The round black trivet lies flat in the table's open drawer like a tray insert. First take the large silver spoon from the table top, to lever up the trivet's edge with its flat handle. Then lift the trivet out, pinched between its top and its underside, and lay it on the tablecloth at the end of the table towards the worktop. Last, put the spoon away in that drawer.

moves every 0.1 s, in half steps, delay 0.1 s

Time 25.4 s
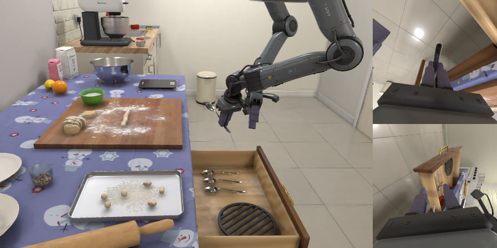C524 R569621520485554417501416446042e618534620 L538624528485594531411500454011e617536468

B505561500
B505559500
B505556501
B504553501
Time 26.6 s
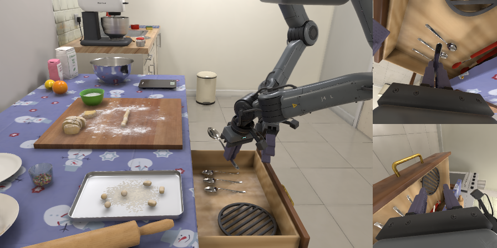C524 R566621454485554417501416446042e615534555 L536624462484594531412500453011e615536402

B501517500
B501512500
B501508500
hold
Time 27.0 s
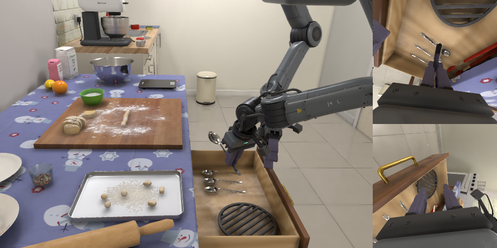C524 R566621447485554417501416446042e615534547 L536624454484594531412500453011e615536395

hold
hold
hold
hold
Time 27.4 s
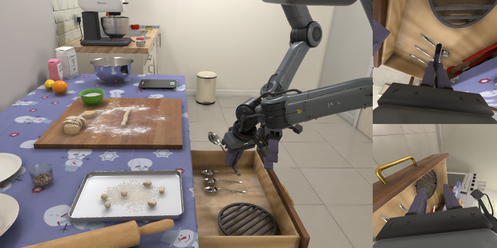C524 R566621446485554417501416446042e615534546 L536624454484594531412500453011e615536394

R491500494 L498510500
R482500489500502500500 L494522499
R478498488 L488538497
R480498489500502500500 L487554495500502500500
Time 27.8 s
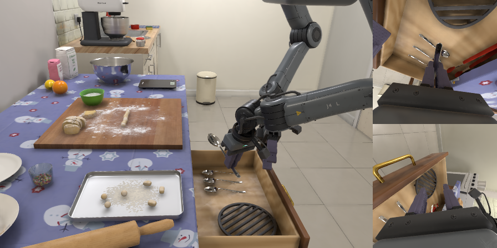C524 R564621445484554417501416446042e614534545 L535627454484594531411500453011e613537394

R487500495 L486560497
L486556497500502500500
L488542497
L492528498
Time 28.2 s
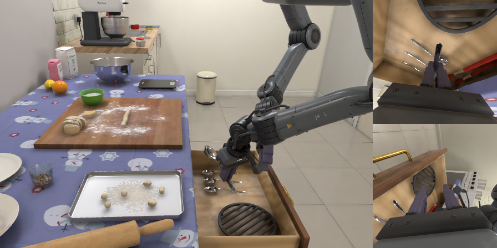C524 R562621443484554417500416446042e613535544 L532639453485594531411500455011e607541396

hold
L500502498
hold
hold
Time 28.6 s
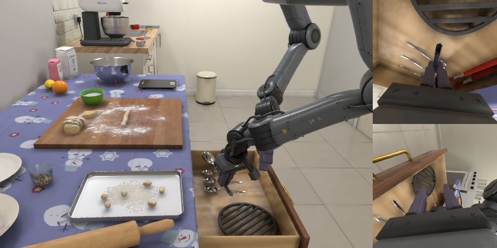C524 R562621443484554417500416446042e613535544 L531643453485594531411500455011e604542397

L500504500
L500512500
L500520498
L501524496
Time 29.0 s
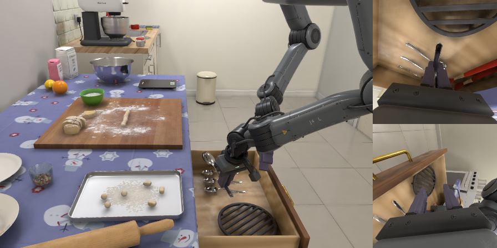C524 R562621443484554417500416446042e613535544 L531644452485594531411500455011e604542397

L503526495498500500500
L504524491496500499500
L508518485493500496500
L511512482491500494500
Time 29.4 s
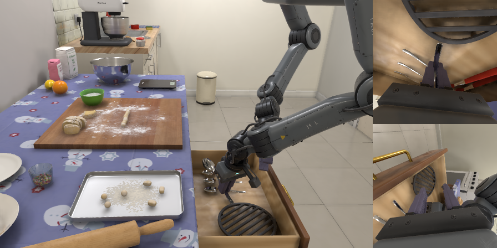C524 R562621443484554417500416446042e613535544 L532650451485595529411500455011e601543398

L509508482489500493500
L506502483488500491500
L505496489489502485500
L501492496492502482500
